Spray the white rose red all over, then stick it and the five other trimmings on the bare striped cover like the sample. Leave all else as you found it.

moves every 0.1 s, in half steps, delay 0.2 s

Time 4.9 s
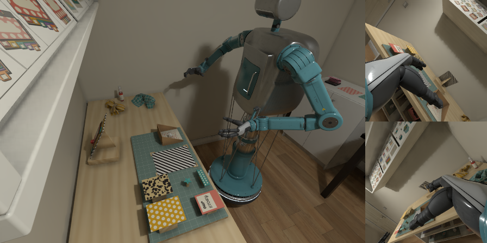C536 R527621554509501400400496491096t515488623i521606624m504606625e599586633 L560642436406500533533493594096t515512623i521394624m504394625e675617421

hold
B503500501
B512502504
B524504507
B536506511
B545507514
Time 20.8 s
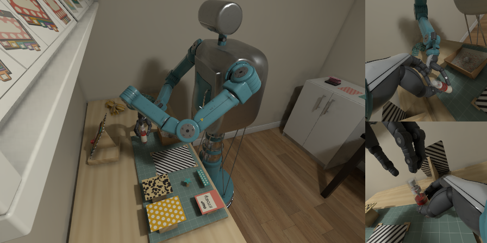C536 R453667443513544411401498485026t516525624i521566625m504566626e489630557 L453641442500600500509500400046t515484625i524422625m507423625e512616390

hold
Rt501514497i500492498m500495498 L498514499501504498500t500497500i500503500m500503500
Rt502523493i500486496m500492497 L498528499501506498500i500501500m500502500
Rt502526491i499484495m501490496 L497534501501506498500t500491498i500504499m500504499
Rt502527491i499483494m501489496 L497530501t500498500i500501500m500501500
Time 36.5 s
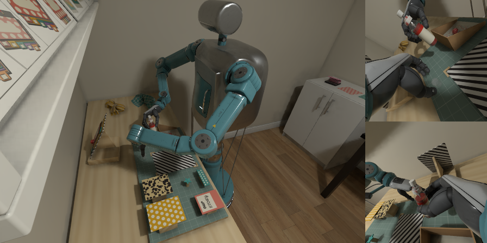C536 R461658445520540411402509482025t516526624i521566625m504566626e473612558 L456671417500600500531500405046t515484624i524423625m507423625e527615371

R477528494503504510500
R492510497
hold
hold
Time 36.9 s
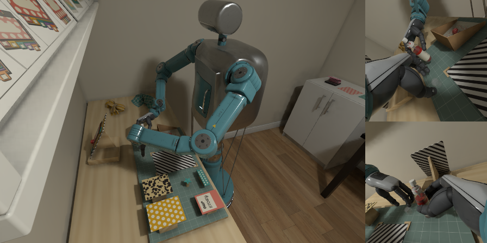C536 R453666443513545412401499485025t516526624i521566625m504566626e474616554 L456671417500600500531500405046t515484624i524423625m507423625e527615371

hold
L502516501t500499500
L503532503t501494500i500502500m500503500
L503536503t500498500m500502500
L502532501t500496500i500502500m500502500
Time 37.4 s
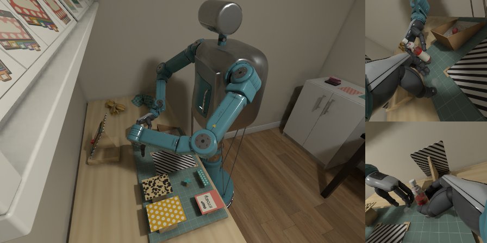C536 R453667444513545412401499485025t516526624i521566625m504566626e474616554 L456674417500600500531500405045t515483624i524423625m507423625e527617372

L502528501t501490499i499505500m500505499
L502524501t500499500i500501500m500501500
L500514500t500503500
hold
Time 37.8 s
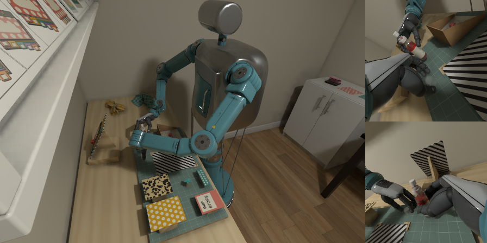C536 R453667444513545412401499485025t516526624i521566625m504566626e474616554 L456680417500600500531500405033t516475624i523427625m507427625e527619374

hold
hold
Lt500498500i500503500m500503500
Lt500496500i500505500m500505500
hold
